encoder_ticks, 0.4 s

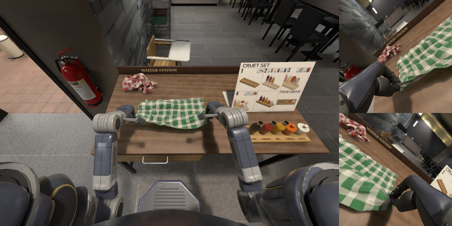R joints 69 17 -74 116 8 -76 13, 477 -208 904, 13 0 -99, 99 0 13, 0, tips 14 38 124, 24 47 125, 6 50 125, -10 43 56, -22 42 51. L joints 14 2 -16 121 0 -79 1, 452 192 910, 13 0 -99, -99 0 -13, 0, tips 13 -39 125, 24 -47 125, 6 -51 126, -10 -43 56, -22 -42 51. Torso joints 600. Base. Head 0 54. Camera 105 0 1451, 58 0 -81, 0 -100 0
2829,2238,1201,3366,2142,1189,2197,0,14,38,124,24,47,125,6,50,125,-10,43,56,-22,42,51,2213,2074,1871,3425,2043,1151,2062,0,13,-39,125,24,-47,125,6,-51,126,-10,-43,56,-22,-42,51,600,0,0,2048,2048,2667

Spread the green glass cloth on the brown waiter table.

2996,2082,1119,3400,2086,1161,2048,0,21,80,100,16,26,113,4,30,112,-10,42,56,-21,41,52,2219,1991,1879,3457,2037,1161,2038,0,20,-78,105,18,-31,116,5,-33,115,-10,-44,56,-21,-41,52,600,0,0,2048,2048,2667
